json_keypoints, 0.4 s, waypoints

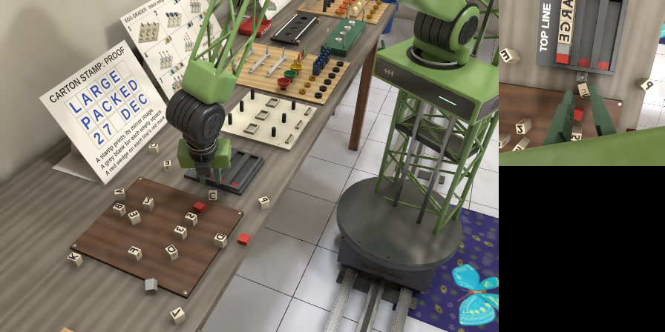R 842 -40 877, -21 -18 -96, -76 64 4, 26. Base. Camera 1262 670 1611, -46 -61 -64, -80 60 0
{"arm": {"points": [867.5, -17.8, 991.9, 859.9, -54.5, 875.6, 824.8, -25.0, 877.6]}, "base": [0.0, 0.0, 0.000]}

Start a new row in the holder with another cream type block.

{"arm": {"points": [863.0, -11.7, 988.5, 865.5, -43.0, 870.4, 828.6, -15.8, 871.3]}}
